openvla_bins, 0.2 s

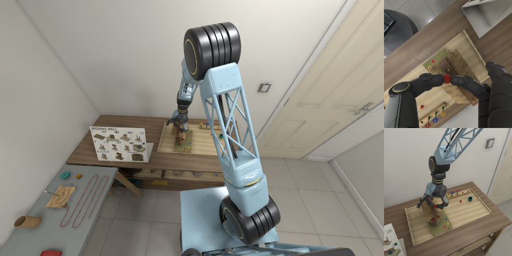R -102 8 975, -19 69 70, -72 -59 38, 11, tips 0 -20 157, 30 95 177, 0 14 159, -30 97 176. Camera 997, 0 -64 -76

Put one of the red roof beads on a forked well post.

130 129 129 127 128 127 1 128 123 131 128 127 128 128 134 132 128 128 128
